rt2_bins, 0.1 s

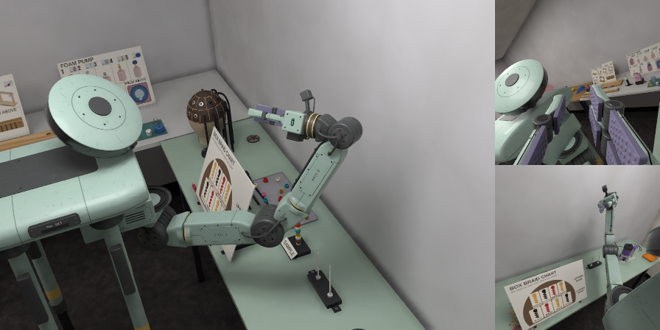R 548 -106 1379, -62 79 1, 68 54 -50, 29. Base. Camera 117 -1300 2096, 25 78 -57, 93 -36 -9

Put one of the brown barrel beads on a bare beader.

0 132 142 116 118 119 123 193 128 128 128
